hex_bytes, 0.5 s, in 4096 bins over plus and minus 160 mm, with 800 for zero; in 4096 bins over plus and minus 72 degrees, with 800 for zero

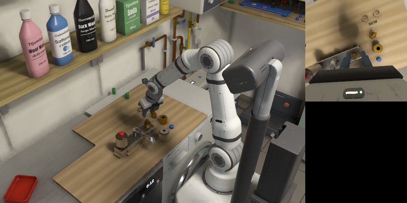R -24 1018 1247, -18 94 28, 83 -1 55, 34. Base. Camera 1147, 0 61 80, 100 0 0

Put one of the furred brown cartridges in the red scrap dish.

7477B5935800844818B10800800800
